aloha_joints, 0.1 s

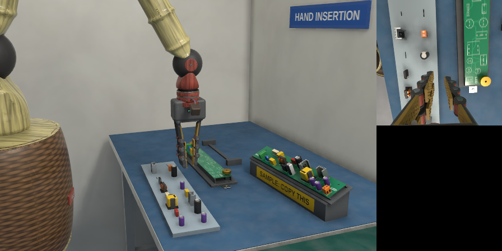R joints -10 15 41 96 1 28 -92, 526 93 81, 0 0 -100, 98 21 0, 22. Torso joints 266. Base. Camera 450 -993 466, 7 97 -25, 100 -7 -2
[-0.181, 0.264, 0.708, 1.673, 0.013, 0.494, -1.610, 0.17, 0.266, 0.000, 0.000, 0.000]

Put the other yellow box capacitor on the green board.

[-0.076, 0.243, 0.718, 1.702, -0.003, 0.483, -1.695, 0.17, 0.266, 0.000, 0.000, 0.000]
